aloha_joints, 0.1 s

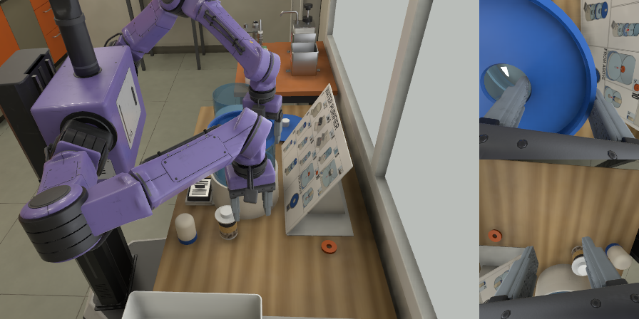R joints 150 71 38 117 -38 -108 -25, 429 -334 251, 0 0 -100, -99 -12 0, 58. L joints 134 -5 49 79 -9 -80 -35, 487 -54 248, 0 0 -100, 92 -38 0, 74. Torso joints 678. Base. Camera 394 -883 850, 2 77 -63, 100 -7 -5
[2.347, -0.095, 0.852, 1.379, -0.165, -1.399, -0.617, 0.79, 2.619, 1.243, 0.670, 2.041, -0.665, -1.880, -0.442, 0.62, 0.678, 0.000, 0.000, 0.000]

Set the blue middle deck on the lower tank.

[2.331, -0.102, 0.843, 1.385, -0.181, -1.372, -0.622, 0.69, 2.620, 1.244, 0.670, 2.042, -0.665, -1.880, -0.441, 0.62, 0.678, 0.000, 0.000, 0.000]
